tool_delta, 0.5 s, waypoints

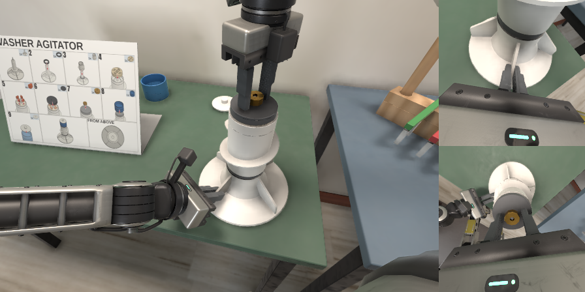R 60 207 320, 0 100 0, 77 0 64, 40. L -6 432 266, 60 64 47, 61 0 -79, 6. Base. Head -22 46. Camera 471, 0 72 70, 100 0 0

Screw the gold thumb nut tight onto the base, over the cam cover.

R500500500500500368500 L500501500500500501501 B500500500
